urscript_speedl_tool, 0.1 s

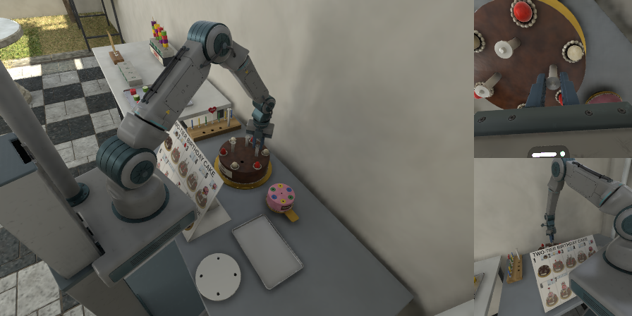R 134 731 827, 1 100 0, 97 -1 -26, 21. Base. Camera 882, 4 70 71, 100 -6 0

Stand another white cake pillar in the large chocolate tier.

speedl(in_tool([0.000, 0.001, 0.008, 0.00, 0.00, 0.00]), a=5)
rq_move(181)
set_base([0.000, 0.000, 0.00])
